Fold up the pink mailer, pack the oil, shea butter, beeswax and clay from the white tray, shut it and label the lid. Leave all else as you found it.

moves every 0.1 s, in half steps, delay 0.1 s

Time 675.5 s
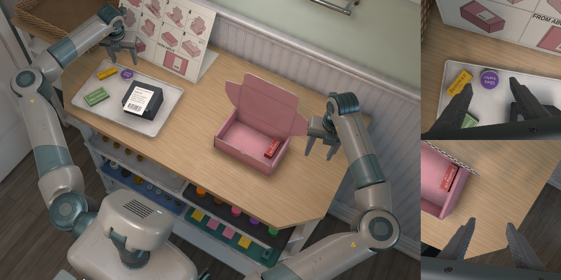C559 R600805418497600499597502478060e613758337 L430823530501598518600500491072e373765454

L497610498
L498586496500496500500
L501554496
L501526496
L501508496501500498476
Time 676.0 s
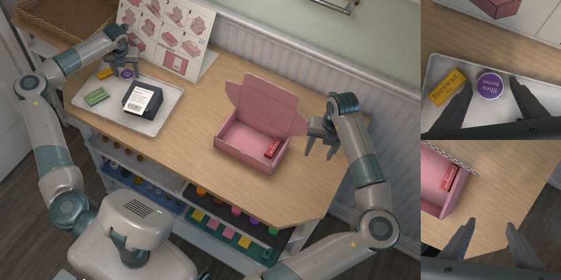C559 R600805418497600499597502478060e613758337 L430840530500599517600500496072e373771454

L500500497
hold
hold
L500490497
L501454498502500501495
L501418498
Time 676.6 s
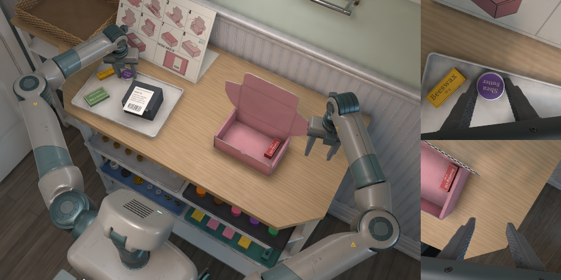C559 R600805418497600499597502478060e613758337 L429840530501598517600500496052e372771454

L502420497
L501450496
hold
hold
hold
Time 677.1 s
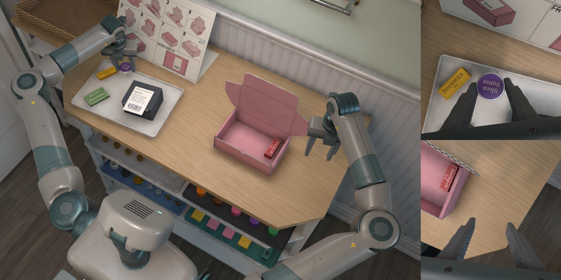C559 R600805418497600499597502478060e613758337 L430829530501598518600500496052e373767454

hold
L501442496
L507396493
L540390467500506500500e524454504
L578426437499512502500e530466509
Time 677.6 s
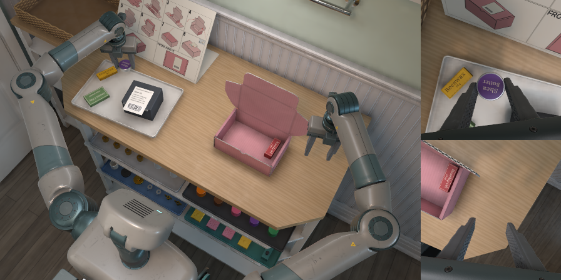C559 R600805419497600499597502478060e613758337 L430820530501598518600500496052e374763453

L611468414499516502500e534478511
L625488404500518500500e541482514
L631496399498518499500
L634498396498520499500
L635496394498520499500
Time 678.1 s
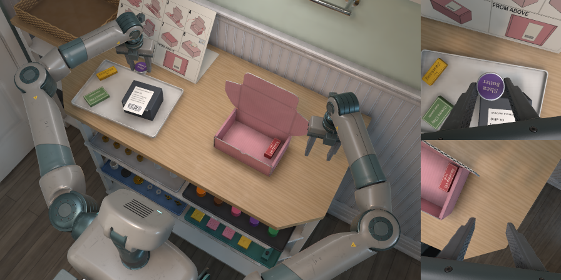C559 R600805418497600499597502478060e613758337 L453814512502598518599501485052e381759456

L635498394498520499500
L635498394498518499500
L635500394498518499500e591480520
L634498396498520499500
L634496396498520499500
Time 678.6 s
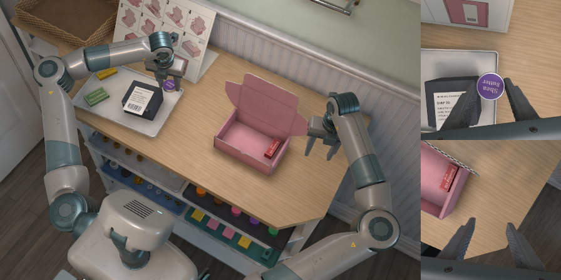C559 R600805418497600499597502478060e613758337 L481814491505598518596501472052e398755460

L634498396498520499500
L634498396500518500500
L632498397500520500500e626484500
L632498397500518500500e628484494
L632502397500516497500e633488488
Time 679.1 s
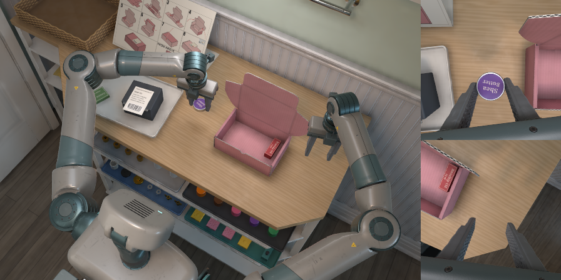C559 R600805418497600499597502478060e613758337 L509813470506598516591501458052e422751461

L632506397500514497500e637494481
L633510400500512497500e638496474
L633512400501510498500
L633514400500508500500
L628520404501508498500
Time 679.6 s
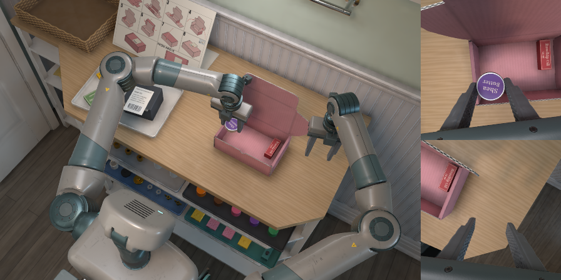C559 R600805418497600499597502478060e613758337 L537815449508598516587501450052e451750455

L601548424500508497500
L568580452
L533594477
L510592490
L499576494
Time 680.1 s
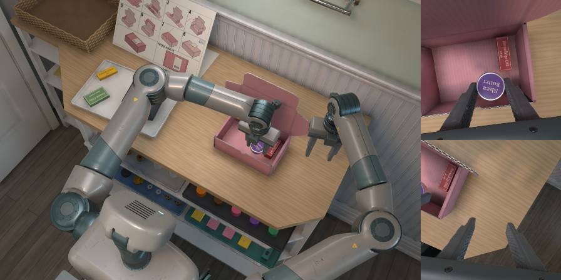C559 R600805418497600499597503478060e613758337 L555829437509598515585500447052e467758450

L496562495
L495546497500500500500
L496530499
L497516500
L497506500
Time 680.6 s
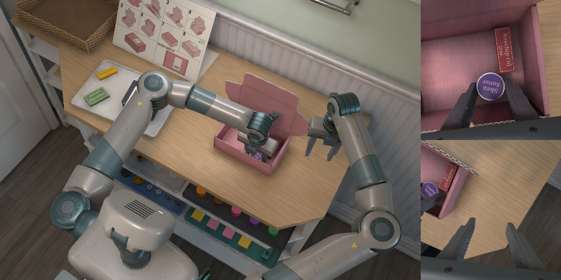C559 R600805418497600499597503478060e613758337 L554840436509598515585500447052e467764451

hold
hold
hold
L498498499500500500510
L498498499500500500507
hold
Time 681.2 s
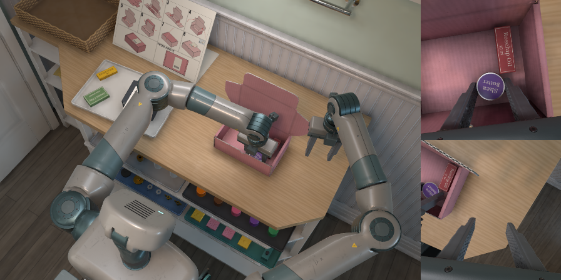C559 R600805418497600499597503478060e613758337 L555841436509598515585500447062e468764451

hold
L496492499
L497460500
L496420502
L489384505
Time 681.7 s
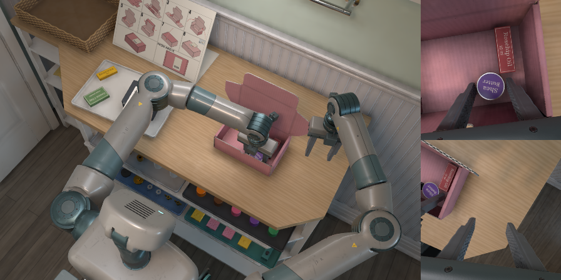C559 R600805418497600499597503478060e613758337 L555838436509598515585500447059e467761451

L474374516500496500500e473428496
L437398541500492500500
L400434570500486500500
L372464589500482500500
L362474596500480500500
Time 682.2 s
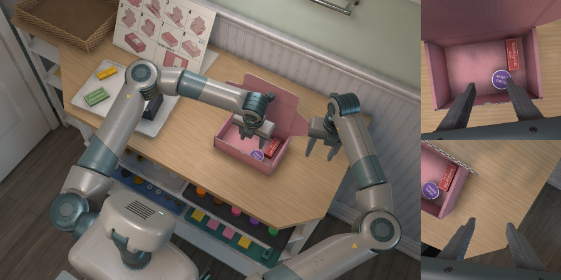C559 R600805418497600499597503478060e613758337 L544818444509598516587500451059e452751455

L359476597500480500500
L359478594499478502505e365496526
L357484593499474502500
L356490592499468502505
L352496590499464502500
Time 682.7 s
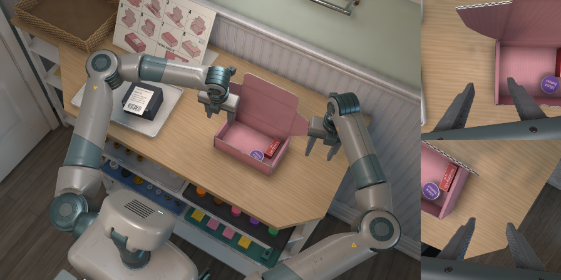C559 R600805418497600499597503478060e613758337 L515813464507598517594500466069e423750460

L352498590502462501505
L352498590502462501500
L352498590502460501504e386514489
L352498590499460502500e395516486
L353498588499462502505e405514483
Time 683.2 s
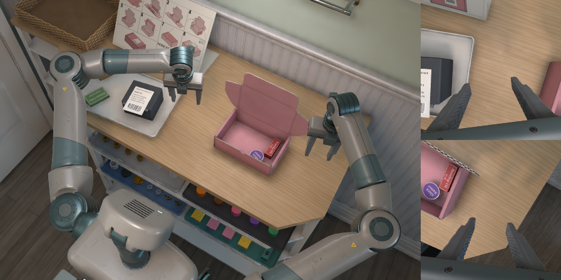C559 R600805418497600499597502478060e613758337 L485813484502598518600499493078e397754459

L353498588499462502500e409520480
L353498588502462501505e417518479
L353498588502462501500e427516479
L353498588502462501505
L355498586502462501500
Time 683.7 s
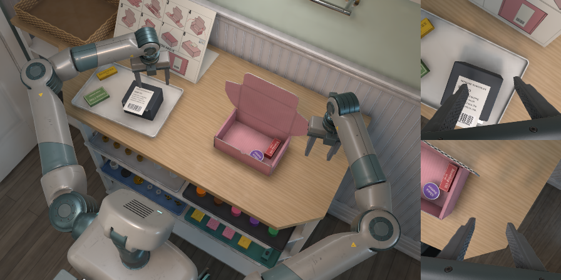C559 R600805418497600499597502478060e613758337 L454813503497599517598500520093e378757454

L355498586502462501503
L355500586502462501500
L356504587502462501500
L358514589502464501500e483508493
L367524583500468503500
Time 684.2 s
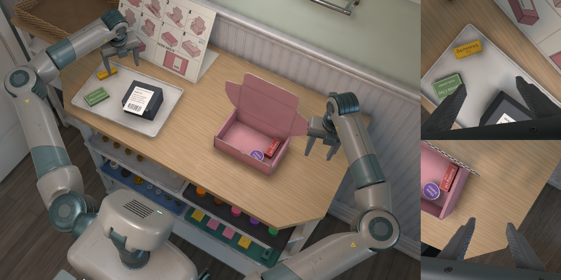C559 R600805418497600499597502478060e613758337 L424814521493599515589500546096e369761451

L406520559503478502500
L451510529503488502500
hold
hold
hold
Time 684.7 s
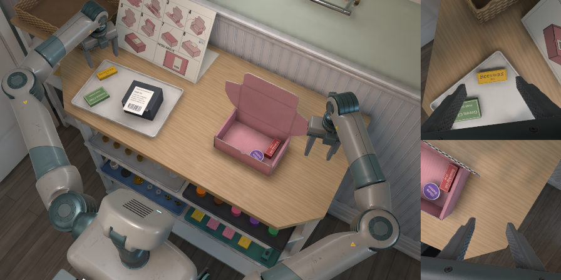C559 R600805418497600499597502478060e613758337 L409818531490598514582500557096e368762451

hold
L500540497
L498580499
L498610499
L501608498
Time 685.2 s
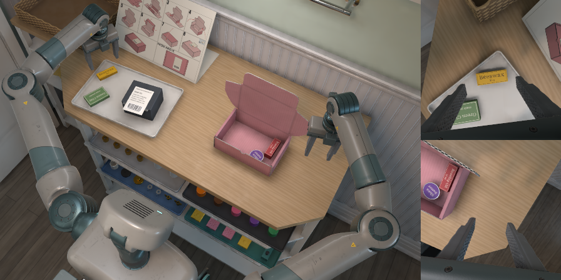C559 R600805418497600499597502478060e613758337 L409825531490598515582500557096e367766451

L502584497500500500500
L501554496500500500496
L501526498
L503508500500500500482
L504500501
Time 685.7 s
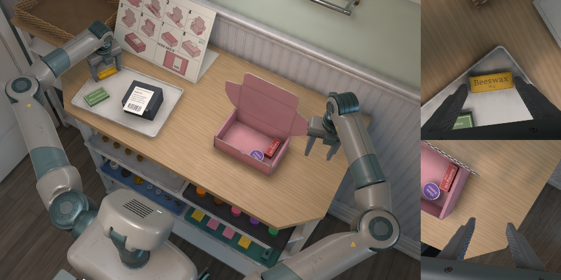C559 R600805418497600499597502478060e613758337 L409840531489598514582500557080e367770451

hold
hold
L501492498500500500494
L501456498
L501420498
